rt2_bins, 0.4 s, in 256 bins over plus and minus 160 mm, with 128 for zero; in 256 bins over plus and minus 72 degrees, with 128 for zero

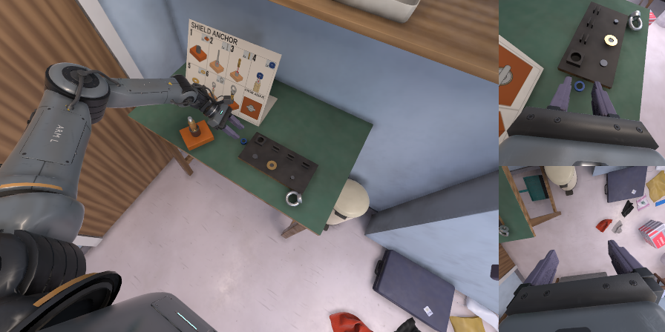R 449 -437 333, 1 1 -100, 1 -100 -1, 94. L 577 327 73, 16 -71 -69, -98 -21 -1, 40. Base. Head 33 66. Camera 210 32 770, 34 22 -91, 54 -84 0

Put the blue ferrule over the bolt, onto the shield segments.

0 128 128 128 128 128 128 0 129 128 126 128 128 126 147 128 128 128 128 128
